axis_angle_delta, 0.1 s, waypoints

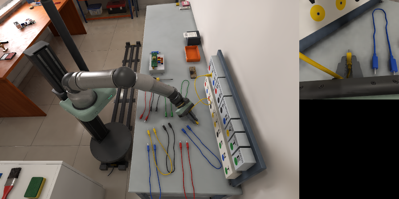R 695 251 816, 80 -16 -57, -20 -98 0, 11. Base. Camera 809 -284 1710, -39 48 -79, 84 53 -10

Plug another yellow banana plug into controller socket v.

position: -1.7 -1.1 4.0; gripper: 0.0
base: 0.0 0.0 0.0
